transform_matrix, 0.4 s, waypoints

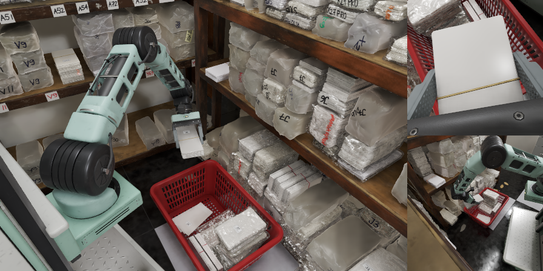R 665 -26 395, -38 -56 -73, -82 57 0, 87. Camera 81 -621 1108, 58 52 -63, 66 -75 0
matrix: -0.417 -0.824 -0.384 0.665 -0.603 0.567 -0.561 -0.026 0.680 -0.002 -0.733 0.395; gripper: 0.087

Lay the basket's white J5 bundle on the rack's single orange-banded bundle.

matrix: -0.098 -0.990 -0.097 0.699 -0.726 0.138 -0.673 -0.003 0.680 0.004 -0.733 0.454; gripper: 0.081
